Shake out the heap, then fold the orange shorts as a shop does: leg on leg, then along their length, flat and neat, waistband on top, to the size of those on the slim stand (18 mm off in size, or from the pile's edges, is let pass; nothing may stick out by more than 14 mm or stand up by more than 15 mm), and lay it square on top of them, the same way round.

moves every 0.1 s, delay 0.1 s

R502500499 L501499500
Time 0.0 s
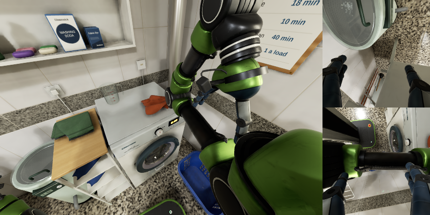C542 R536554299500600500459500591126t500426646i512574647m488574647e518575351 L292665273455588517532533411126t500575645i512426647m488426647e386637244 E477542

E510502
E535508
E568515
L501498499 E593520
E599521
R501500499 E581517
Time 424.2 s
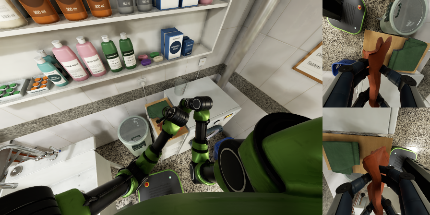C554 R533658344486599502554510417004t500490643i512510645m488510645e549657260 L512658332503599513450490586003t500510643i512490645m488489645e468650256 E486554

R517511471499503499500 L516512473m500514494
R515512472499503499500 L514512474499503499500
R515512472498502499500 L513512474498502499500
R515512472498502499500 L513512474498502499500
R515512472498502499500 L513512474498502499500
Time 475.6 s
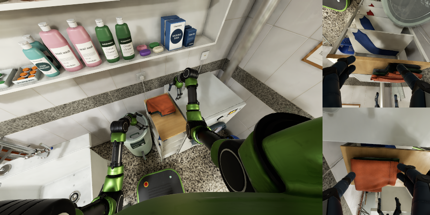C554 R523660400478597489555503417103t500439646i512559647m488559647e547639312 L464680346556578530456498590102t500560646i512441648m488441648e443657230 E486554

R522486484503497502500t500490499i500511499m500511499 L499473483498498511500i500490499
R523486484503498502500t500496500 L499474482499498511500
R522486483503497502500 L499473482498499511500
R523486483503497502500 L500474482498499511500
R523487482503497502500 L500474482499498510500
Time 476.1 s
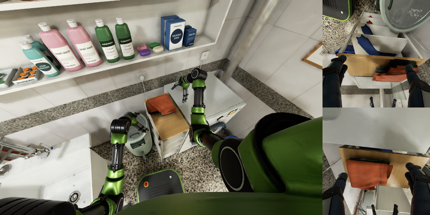C554 R532655394476597493558508419126t500424646i512574647m488574647e551642308 L463670340543586529454493589126t500575646i512426647m488427647e443658229 E486554

R525489481503497502500 L501475482499498510500
R526489479503497502500 L501476482500498509500
R526489478504496502500 L501476481500498510500
R526489478504496501500 L501477481500497510500
R526490478504496501500 L501477481500497510500
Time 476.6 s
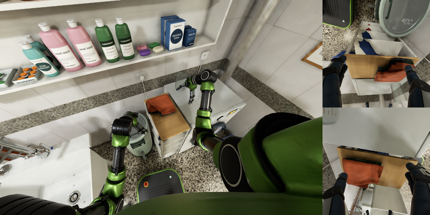C554 R543651386474596497562514423126t500425646i512574647m488574646e557645302 L463660333529591529453487587126t500575646i512426647m488426647e443658229 E486554

R526489479503496501500 L502477482500497509500
R527490479503496502500 L501476482500498509500
R527489479503496502500 L501476482500498509500
R525490479504497501500 L501477482500498509500
R518492484503498501500 L501483486
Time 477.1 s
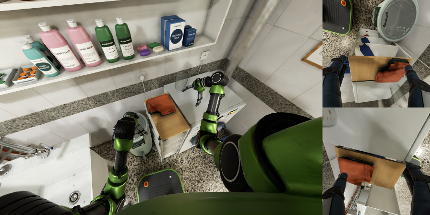C554 R553647379472596500565519427126t500425646i512574647m488574646e561647298 L464651326516594530452481586126t500575646i512426647m488426647e444657231 E486554

hold
R504498495500499500500
hold
hold
R499499499
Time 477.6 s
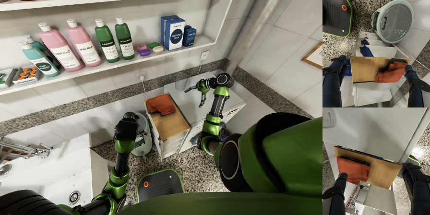C554 R556646377471596501566520428126t500425646i512574647m488574646e562647297 L464649325513594530452480585126t500575646i512426647m488426647e444657232 E486554

hold
hold
hold
hold
hold
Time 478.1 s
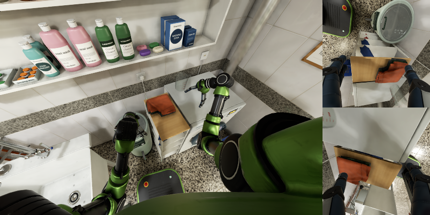C554 R556646377472596501566520428126t500425646i512574647m488574646e562647297 L464649325513594530452480585126t500575646i512426647m488426647e444657232 E486554

hold
hold
hold
hold
hold
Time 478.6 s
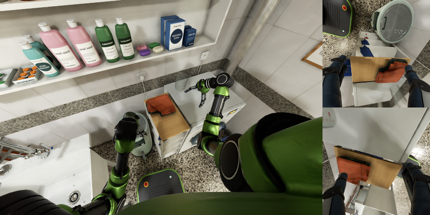C554 R556646377472596501566520428126t500425646i512574647m488574646e562647297 L464649325513594530452480585126t500575646i512426647m488426647e444657232 E486554

done
